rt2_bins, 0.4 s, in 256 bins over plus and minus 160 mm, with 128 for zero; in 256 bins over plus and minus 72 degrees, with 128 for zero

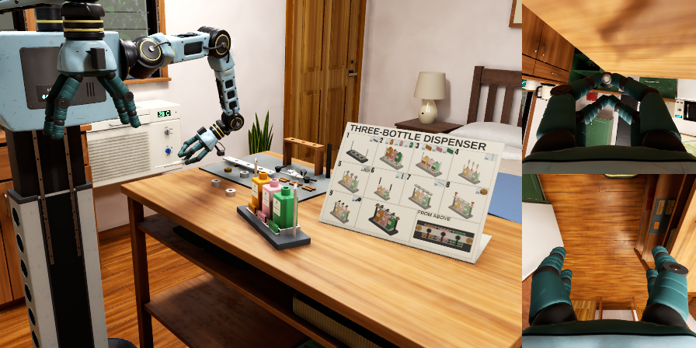R 555 -125 383, 0 0 -100, 0 100 0, 112, tips 19 -66 131, 19 66 131, -19 66 131, -19 -66 131. L -93 468 75, -33 -74 -58, 94 -32 -12, 5, tips 18 8 130, 19 -14 131, -19 -6 130, -19 4 130. Base. Camera 1317 -443 548, -70 64 -31, 67 74 1

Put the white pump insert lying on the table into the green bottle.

0 129 128 127 128 128 128 0 128 128 128 128 128 128 128 128 128 128 128 128 129 128 128 128 128 128 255 128 128 128 128 128 128 128 128 128 128 128 128 157 128 128
